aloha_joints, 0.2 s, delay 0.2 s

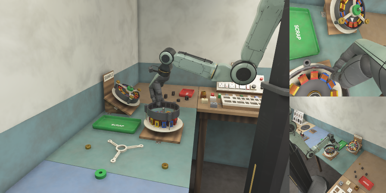R joints -62 7 99 -12 -91 42, 314 418 129, -30 -8 -95, 90 32 -31, 0, tips 23 46 148, 27 65 150, 2 61 148, -14 51 138. Torso joints 813. Base. Camera -690 608 512, 94 -11 -32, -12 -99 0
[-1.086, 0.124, 1.723, -0.207, -1.583, 0.730, 0.00, 0.023, 0.046, 0.148, 0.027, 0.065, 0.150, 0.002, 0.061, 0.148, -0.014, 0.051, 0.138, 0.813, 0.000, 0.000, 0.000]

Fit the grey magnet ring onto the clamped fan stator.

[-1.077, 0.128, 1.702, -0.191, -1.577, 0.727, 0.00, 0.028, 0.097, 0.115, 0.025, 0.030, 0.131, 0.006, 0.049, 0.141, -0.014, 0.049, 0.136, 0.813, 0.000, 0.000, 0.000]
